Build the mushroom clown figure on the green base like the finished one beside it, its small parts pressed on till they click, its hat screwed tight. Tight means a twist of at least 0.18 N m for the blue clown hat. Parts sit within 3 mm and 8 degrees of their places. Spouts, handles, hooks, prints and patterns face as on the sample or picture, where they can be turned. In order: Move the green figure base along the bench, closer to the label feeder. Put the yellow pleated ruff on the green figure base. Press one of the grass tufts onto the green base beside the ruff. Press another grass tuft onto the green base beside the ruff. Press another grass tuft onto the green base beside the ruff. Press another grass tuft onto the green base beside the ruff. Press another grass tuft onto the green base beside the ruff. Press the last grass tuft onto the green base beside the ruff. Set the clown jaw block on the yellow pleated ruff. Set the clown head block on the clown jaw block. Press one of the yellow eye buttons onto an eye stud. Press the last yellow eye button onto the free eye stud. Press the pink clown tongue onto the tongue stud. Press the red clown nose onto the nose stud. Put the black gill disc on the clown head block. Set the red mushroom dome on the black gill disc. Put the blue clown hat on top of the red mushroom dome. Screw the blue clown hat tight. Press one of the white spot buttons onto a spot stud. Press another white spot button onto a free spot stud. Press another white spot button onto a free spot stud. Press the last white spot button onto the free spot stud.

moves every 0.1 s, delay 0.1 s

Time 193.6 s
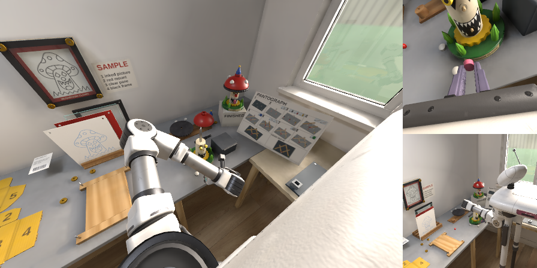C543 R507651348462562569591511540017e453571326 E469543

R498498531512493498500
R497500524508495498500
R497500514505497499500
hold
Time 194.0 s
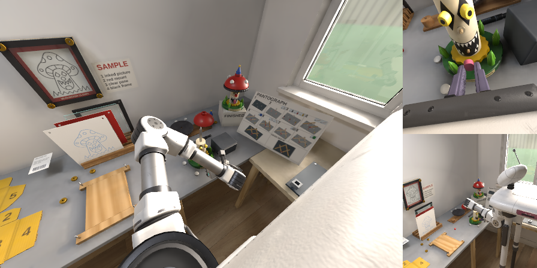C543 R508651360456551574586501550017e459571328 E469543

hold
hold
R498500503499501501500
R497501506
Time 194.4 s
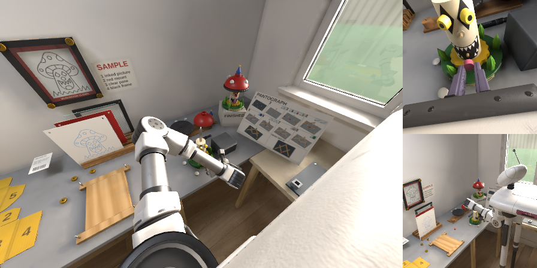C543 R507651361455550575586500551017e459571328 E469543

R496500507499500501500
R496500506
R496499506
R496500506
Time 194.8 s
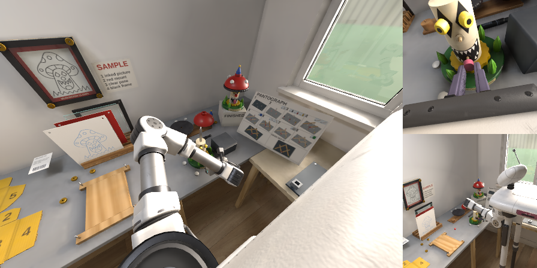C543 R506651363455550574586501551017e458570328 E469543

R496500506
R497500505
R497500504
R497500504
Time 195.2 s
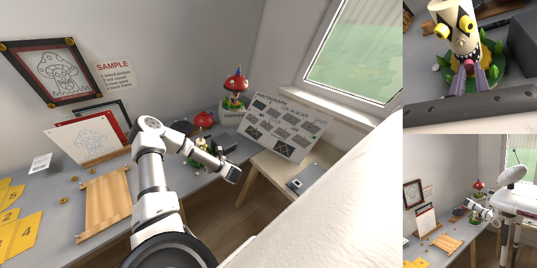C543 R505651365455550574586501551017e457570327 E469543

R497500505
hold
hold
R498500502
R499500500
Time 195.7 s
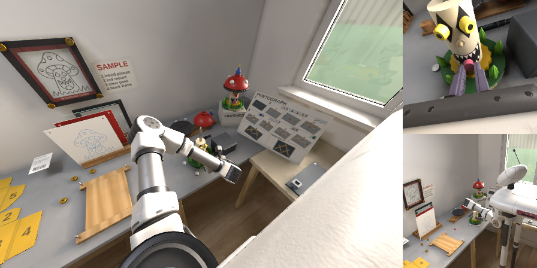C542 R505651366456551574586501551017e457570327 E469543

R501500498
R502500496
hold
hold
